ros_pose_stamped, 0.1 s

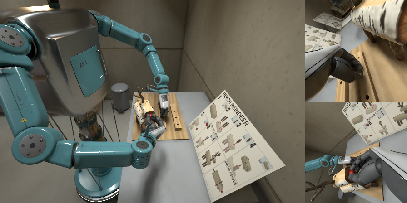R 439 -91 1013, -52 86 0, 74 45 -50, 9, tips 16 34 123, 23 57 124, 7 59 125. L 462 115 850, -2 -5 -100, -47 88 -3, 4, tips 15 -35 124, 24 -54 126, 7 -56 126. Base. Camera 550 -574 1460, -17 79 -59, 97 22 1
right_pose: {position: {x: 0.4393, y: -0.0911, z: 1.0131}, orientation: {x: -0.495, y: -0.505, z: -0.175, w: 0.685}}
right_gripper: {position: 0.0086}
right_thumb: {thumb_x: 0.0157, thumb_y: 0.0344, thumb_z: 0.1232}
right_index: {index_x: 0.0232, index_y: 0.0567, index_z: 0.1244}
right_middle: {middle_x: 0.0068, middle_y: 0.0593, middle_z: 0.1246}
left_pose: {position: {x: 0.4621, y: 0.1153, z: 0.8496}, orientation: {x: 0.245, y: -0.969, z: 0.021, w: 0.014}}
left_gripper: {position: 0.0043}
left_thumb: {thumb_x: 0.0152, thumb_y: -0.0354, thumb_z: 0.1244}
left_index: {index_x: 0.0242, index_y: -0.0535, index_z: 0.1258}
left_middle: {middle_x: 0.0068, middle_y: -0.0560, middle_z: 0.1256}
base: {forward: 0.0000, left: 0.0000, turn_left: 0.000}

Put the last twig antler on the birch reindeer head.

right_pose: {position: {x: 0.4392, y: -0.0909, z: 1.0129}, orientation: {x: -0.494, y: -0.505, z: -0.175, w: 0.686}}
right_gripper: {position: 0.0000}
right_thumb: {thumb_x: 0.0182, thumb_y: 0.0514, thumb_z: 0.1172}
right_index: {index_x: 0.0215, index_y: 0.0476, index_z: 0.1205}
right_middle: {middle_x: 0.0065, middle_y: 0.0511, middle_z: 0.1209}
left_pose: {position: {x: 0.4621, y: 0.1153, z: 0.8506}, orientation: {x: 0.245, y: -0.969, z: 0.021, w: 0.014}}
left_gripper: {position: 0.0000}
left_thumb: {thumb_x: 0.0162, thumb_y: -0.0444, thumb_z: 0.1224}
left_index: {index_x: 0.0232, index_y: -0.0476, index_z: 0.1238}
left_middle: {middle_x: 0.0058, middle_y: -0.0530, middle_z: 0.1236}
base: {forward: 0.0001, left: -0.0001, turn_left: 0.000}
